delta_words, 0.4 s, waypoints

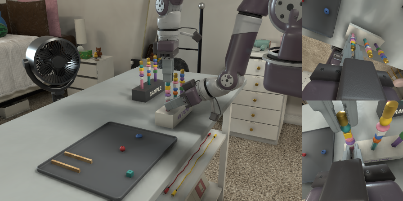R 59 353 896, -76 51 41, 47 0 88, 11. L 51 259 900, 0 100 -1, 27 1 96, 12. Base. Camera 1206, -1 35 94, 100 1 0

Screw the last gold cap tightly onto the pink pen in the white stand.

R near 1 tipaway 0 close 11 L left 1 up 1 away 1 cw 51 tipright 1 close 12 B500500500
